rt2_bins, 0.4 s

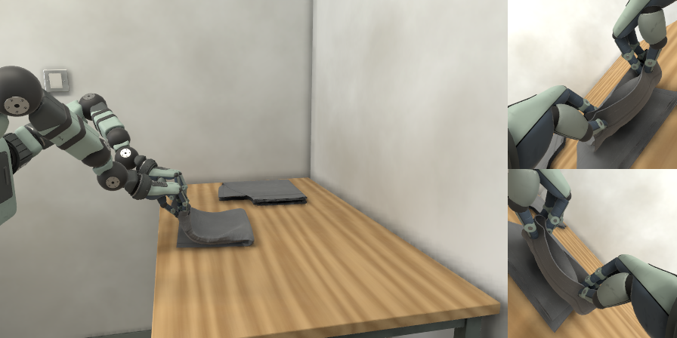R 575 -21 94, 37 21 -90, 89 20 41, 0, tips 14 30 104, 18 41 105, 5 44 106, -11 39 102. L 571 96 98, 40 -21 -89, -87 21 -45, 1, tips 15 -28 104, 18 -42 105, 7 -41 104, -10 -38 102. Base. Camera 630 -1078 419, 13 97 -20, 99 -14 -1

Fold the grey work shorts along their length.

0 112 129 112 127 108 128 255 128 128 128 128 128 128 128 128 128 128 128 128 113 128 112 127 109 128 255 128 128 128 128 128 128 128 128 128 128 128 128 128 128 128
